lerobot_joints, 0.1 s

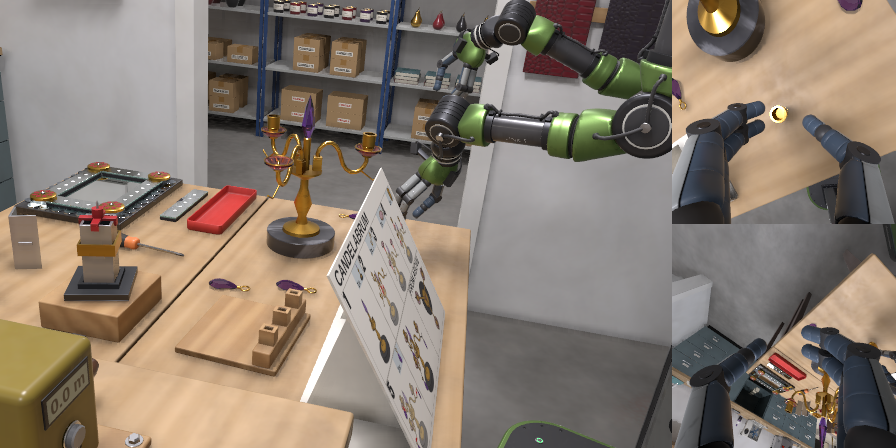R joints -18 -2 114 -38 -63 -125, 566 -139 315, 41 2 -91, -80 49 -34, 38, tips 0 -28 146, 12 27 146, -12 27 146. L joints -3 -5 90 33 -76 61, 494 156 110, 41 9 -91, -29 -93 -22, 41, tips 0 30 145, 12 -29 147, -12 -29 147. Torso joints 833. Base. Camera 30 1324 602, 44 -81 -39, -86 -51 9
{"right_j1.pos": -18.5, "right_j2.pos": -2.1, "right_j3.pos": 114.5, "right_j4.pos": -38.0, "right_j5.pos": -63.2, "right_j6.pos": -125.4, "right_grip.pos": 30, "right_thumb_x.pos": 0.0, "right_thumb_y.pos": -28.1, "right_thumb_z.pos": 145.5, "right_index_x.pos": 11.5, "right_index_y.pos": 27.2, "right_index_z.pos": 146.1, "right_middle_x.pos": -11.5, "right_middle_y.pos": 26.7, "right_middle_z.pos": 146.3, "left_j1.pos": -3.2, "left_j2.pos": -5.2, "left_j3.pos": 89.8, "left_j4.pos": 32.6, "left_j5.pos": -76.0, "left_j6.pos": 60.6, "left_grip.pos": 33, "left_thumb_x.pos": 0.0, "left_thumb_y.pos": 29.5, "left_thumb_z.pos": 145.1, "left_index_x.pos": 11.5, "left_index_y.pos": -28.8, "left_index_z.pos": 146.6, "left_middle_x.pos": -11.5, "left_middle_y.pos": -28.6, "left_middle_z.pos": 146.8, "t1.pos": 833.4, "forward.pos": 0.0, "left.pos": 0.0, "turn_left.pos": 0.0}

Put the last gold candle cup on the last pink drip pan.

{"right_j1.pos": -18.6, "right_j2.pos": -2.3, "right_j3.pos": 114.8, "right_j4.pos": -38.1, "right_j5.pos": -63.2, "right_j6.pos": -125.4, "right_grip.pos": 30, "right_thumb_x.pos": 0.0, "right_thumb_y.pos": -27.3, "right_thumb_z.pos": 145.5, "right_index_x.pos": 11.5, "right_index_y.pos": 27.3, "right_index_z.pos": 146.1, "right_middle_x.pos": -11.5, "right_middle_y.pos": 26.8, "right_middle_z.pos": 146.2, "left_j1.pos": -0.5, "left_j2.pos": -3.7, "left_j3.pos": 84.3, "left_j4.pos": 34.0, "left_j5.pos": -72.8, "left_j6.pos": 60.2, "left_grip.pos": 32, "left_thumb_x.pos": 0.0, "left_thumb_y.pos": 29.6, "left_thumb_z.pos": 145.1, "left_index_x.pos": 11.5, "left_index_y.pos": -28.7, "left_index_z.pos": 146.5, "left_middle_x.pos": -11.5, "left_middle_y.pos": -28.7, "left_middle_z.pos": 146.8, "t1.pos": 833.4, "forward.pos": 0.1, "left.pos": 0.0, "turn_left.pos": 0.0}
